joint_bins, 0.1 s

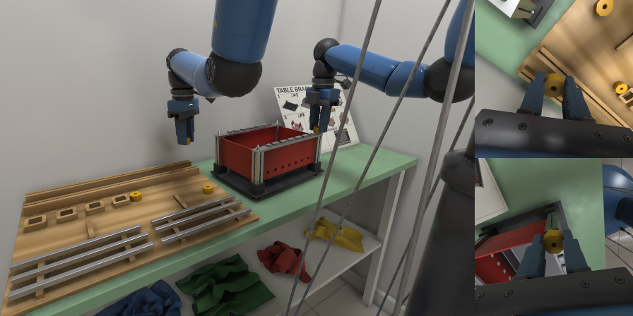R joints -17 3 105 0 -107 -86, 432 -108 163, 0 0 -100, -98 -22 0, 28. L joints 11 15 84 0 -98 38, 519 302 135, 0 0 -100, -76 65 0, 28. Torso joints 845. Base. Camera -263 379 362, 89 -28 -35, -30 -95 0

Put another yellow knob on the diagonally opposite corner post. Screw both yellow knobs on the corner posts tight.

128 128 128 128 128 128 0 123 126 135 128 123 147 0 128 128 128 128
